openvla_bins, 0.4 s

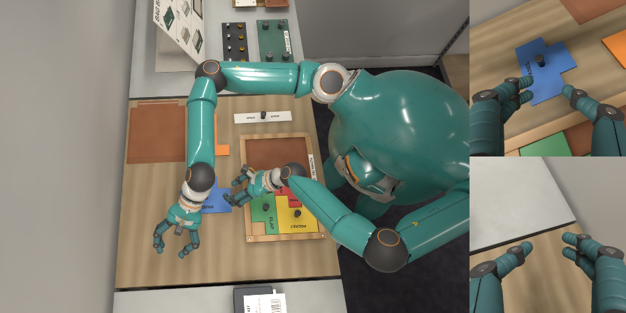R -169 250 991, -37 85 38, -93 -36 -10, 41, tips 0 -30 145, 12 28 146, -12 28 146. L -7 105 1147, -70 23 67, 33 -73 59, 39, tips 0 29 145, 12 -28 147, -12 -28 147. Base. Camera 1158, 2 -42 -91

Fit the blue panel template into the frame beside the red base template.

128 128 128 128 128 128 82 128 128 128 128 128 128 128 128 128 87 133 133 128 116 108 80 128 128 128 128 128 128 128 128 128 128 128 128
